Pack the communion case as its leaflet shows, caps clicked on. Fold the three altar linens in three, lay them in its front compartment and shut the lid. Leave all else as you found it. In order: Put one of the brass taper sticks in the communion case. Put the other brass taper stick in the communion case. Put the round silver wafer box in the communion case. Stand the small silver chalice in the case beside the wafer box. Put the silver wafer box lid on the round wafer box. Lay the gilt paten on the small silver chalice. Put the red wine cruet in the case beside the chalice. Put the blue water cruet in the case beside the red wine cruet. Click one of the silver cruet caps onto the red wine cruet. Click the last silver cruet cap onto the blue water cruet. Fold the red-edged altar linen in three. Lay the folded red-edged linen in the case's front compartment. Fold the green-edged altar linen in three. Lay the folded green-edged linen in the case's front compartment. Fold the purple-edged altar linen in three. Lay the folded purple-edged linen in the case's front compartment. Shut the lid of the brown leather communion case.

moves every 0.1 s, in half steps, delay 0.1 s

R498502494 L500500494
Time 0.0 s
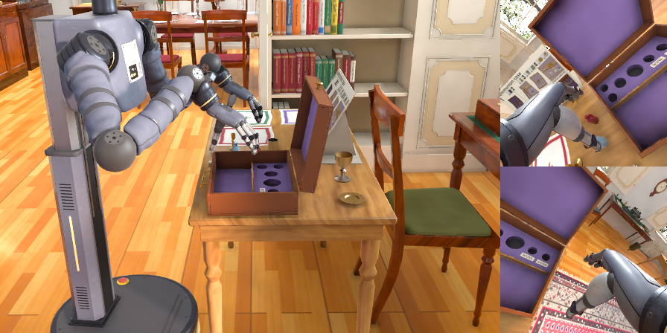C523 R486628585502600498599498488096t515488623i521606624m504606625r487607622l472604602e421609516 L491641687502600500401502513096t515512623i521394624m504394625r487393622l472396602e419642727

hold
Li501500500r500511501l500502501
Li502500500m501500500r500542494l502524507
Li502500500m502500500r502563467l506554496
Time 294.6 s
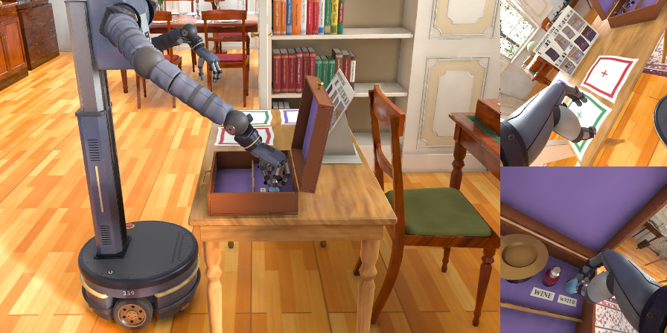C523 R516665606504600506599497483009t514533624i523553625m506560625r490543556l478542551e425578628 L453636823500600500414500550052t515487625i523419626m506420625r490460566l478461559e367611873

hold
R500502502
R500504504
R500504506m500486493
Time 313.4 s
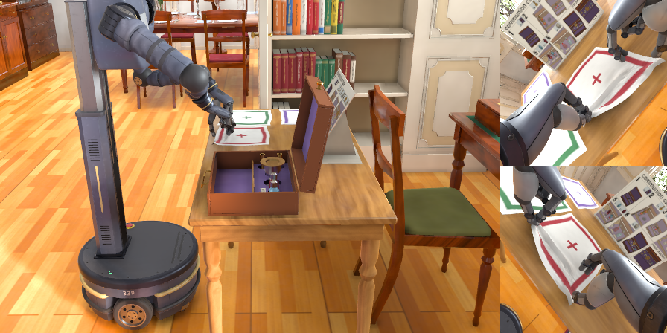C523 R469676753500600501594500535044t516517624i524576626m506576626r490540566l478539559e453600668 L470676796500600500406500533000t515461625i522454624m507452626r490457556l478458551e377637840

R500504502
R498506504500500502500
R498506504
R500508504
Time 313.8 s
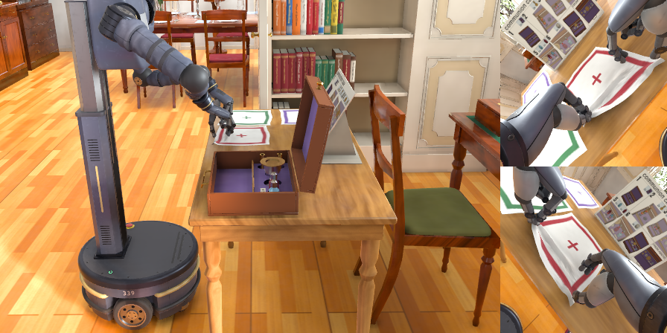C523 R468677754499600501594500535042t515518625i524575626m506575626r490540566l478539559e453601669 L470676796500600500406500533000t515461625i522454624m507452626r490457556l478458551e377637840

R500510506
R498510506
R498508504
R500510502
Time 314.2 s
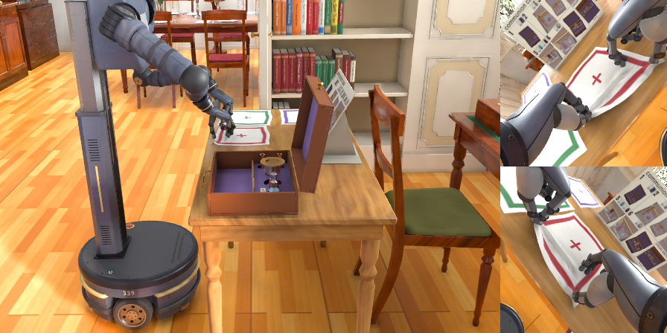C523 R468679755499600500594500535042t515518625i524575626m506575626r490540566l478539559e453602670 L470676796500600500406500533000t515461625i522454624m507452626r490457556l478458551e377637840

R500512502
R500510502
R500508500
R500508500
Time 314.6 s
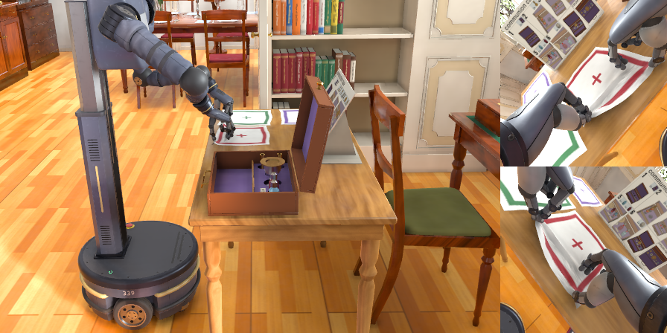C523 R468681755499600500594500535042t515518625i524575626m506575626r490540566l478539559e453603671 L470676796500600500406500533000t515461625i522454624m507452626r490457556l478458551e377637840

R500508500
hold
R500502500
hold
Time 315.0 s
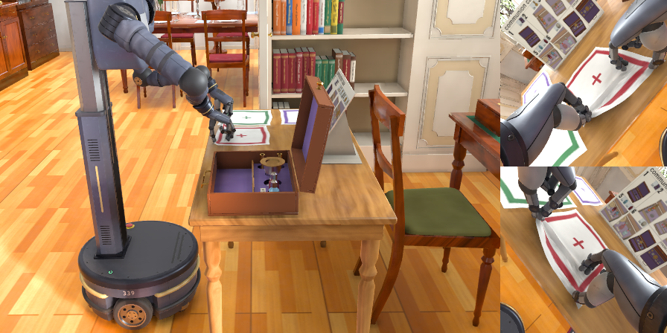C523 R468683755499600500594500535042t515518625i524575626m506575626r490540566l478539559e452604671 L470676796500600500406500533000t515461625i522454624m507452626r490457556l478458551e377637840

hold
hold
R500504500
R500508500
R498508500
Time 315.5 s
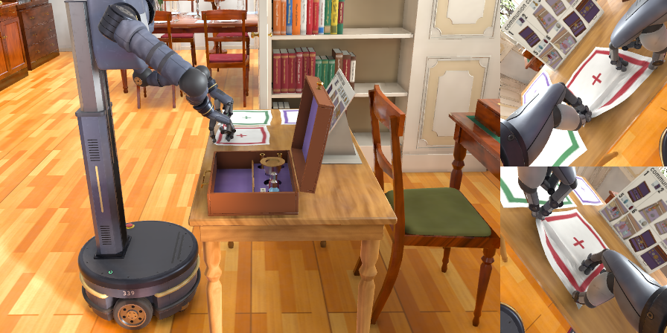C523 R468683755500600501594500535042t515518625i524575626m506575625r490540566l478539559e452604671 L470676796500600500406500533000t515461625i522454624m507452626r490457556l478458551e377637840

R498508500m500501500
R498508500498500502500i499500500
R498506498t501501500
hold
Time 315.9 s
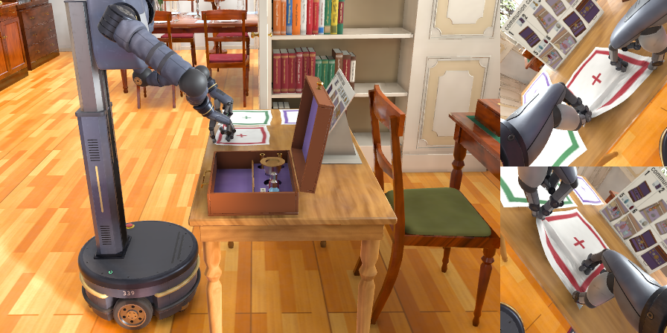C523 R468683755499600500594501535042t514518625i523575626m506575625r490540566l478539559e452604672 L470676796500600500406500533000t515461625i522454624m507452626r490457556l478458551e377636840

Rt501501499
Ri500501500
Rm500501500
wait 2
Rt500504501i500495500m500496500
R500508498
Rt500504500i500495500m500495500
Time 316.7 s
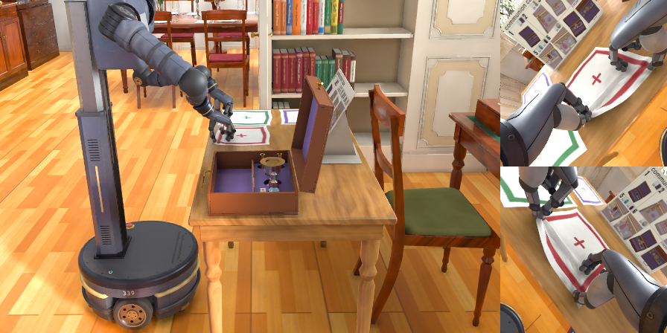C523 R468683755500600500594500535038t515520624i524574625m506573625r490540566l478539559e452605671 L470676796500600500406500533000t515461625i522454624m507452626r490457556l478458551e377636840

Rt500505500i500495500m500495500
Rt500505500i500495500m500495500
R498506496t500504500i500495500m500495500
Rt500505500i500495500m500495500
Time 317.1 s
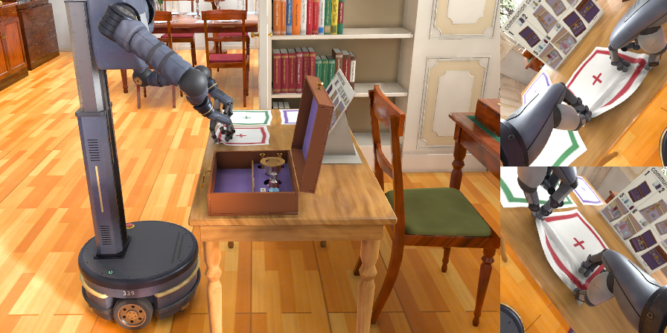C523 R469683756499600500594501535029t515524625i524569625m506567625r490540566l478539559e452604671 L470676796500600500406500533000t515461625i522454624m507452626r490457556l478458551e377637840

R498508498t500505500i500495500m500495500
Rt500505500i500494500m500495500
Rt500505500i500494500m500495500
Rt500506500i500494500m500495500
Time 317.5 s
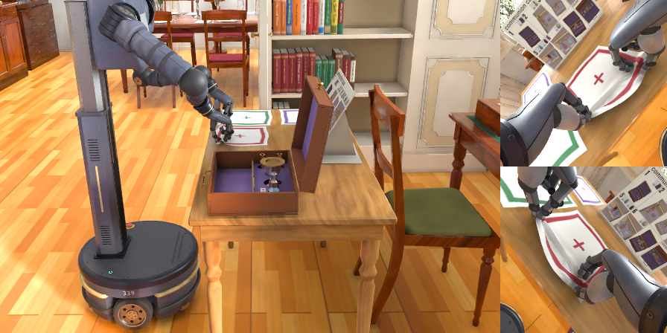C523 R468683755499600500594501535018t515529625i524563626m506561625r490540566l478539559e452605671 L470676796500600500406500533000t515461625i522454624m507452626r490457556l478458551e377637840

Rt500506500i500494500m500495500
Rt500506500i500494500m500495500
Rt500507500i500494500m500495500
R500506496t500507499i500494499m500495500
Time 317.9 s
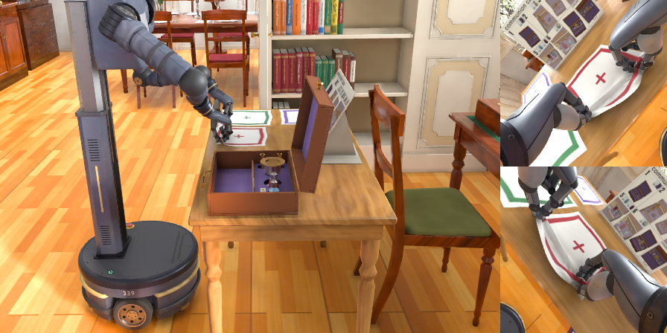C523 R468683755499600500594501535006t515534625i524556626m506555625r490540566l478539559e452604672 L470676796500600500406500533000t515461625i522454624m507452626r490457556l478458551e377637840

Rt501508499i500493499m500495500
R500506498t500508499m500495500
R500508498t500504499i499497499m500499499
Rt501510497i498496499m499496498r500500499
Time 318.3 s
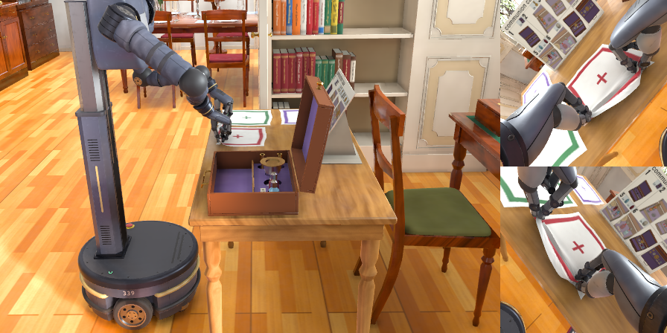C523 R468683755499600500594501535000t515537626i525551626m507551626r490540566l478539559e452604671 L470676796500600500406500533000t515461625i522454624m507452626r490457556l478458551e377637840

R498508498t501515495i498494498m499493497r500500497l501501498
R500506498t501517495i498493498m499492497
Rr500500497l501501497
Rr500500497
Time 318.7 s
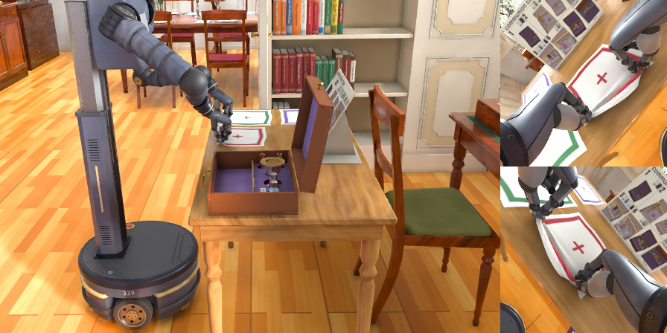C523 R468683755499600500594501535000t515537626i524550626m506550626r490540564l479540557e452604671 L470676796500600500406500533000t515461625i522454624m507452626r490457556l478458551e377637840

Rr500500497l500500498
R500508498r500500497l500500498
Rr500500497l500500498
Rl500501498
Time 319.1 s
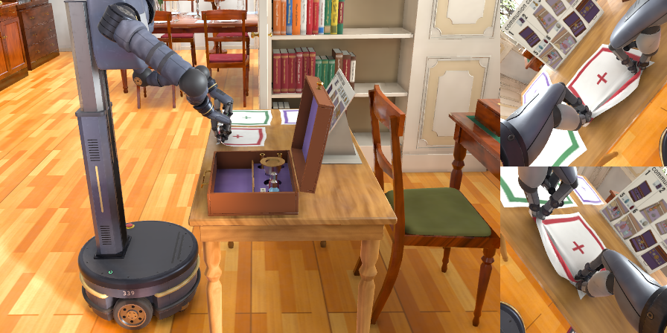C523 R468683755499600500594501535000t514537626i524550626m506551626r490540560l479540555e452604672 L470676796500600500406500533000t515461625i522454624m507452626r490457556l478458551e377636840

Rr500501497l500501498
Rl500501498
R500506498l500501498
Rr499501499
hold
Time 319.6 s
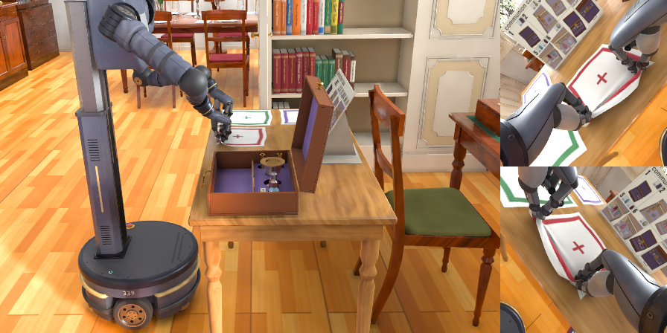C523 R468683755499600500594501535000t514537626i524550626m506551626r490542556l478542551e452604672 L470676796500600500406500533000t515461625i522454624m507453626r490457556l478458551e377637840

Rr499502499
hold
hold
R500508498
hold
hold
R500506498
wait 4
R500508498
hold
hold
R500506498 L504500500
R502502496 L506498500
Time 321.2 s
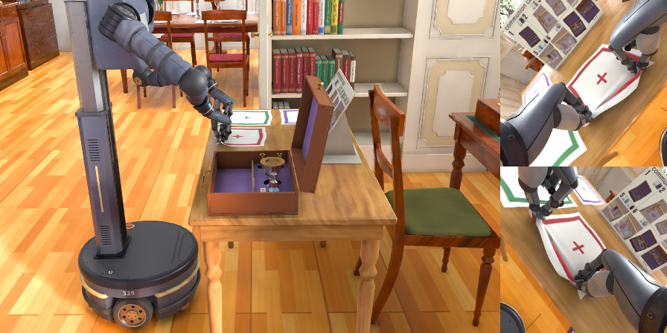C523 R468683755499600500594501535000t514537626i524550626m506551626r490543556l478542551e452605672 L470676796500600500406500533000t515461625i522454624m507453626r490457556l478458551e377637840

R506498496 L510496500
R510492498 L512494498
R512482498 L516492498
R514476498 L520490500
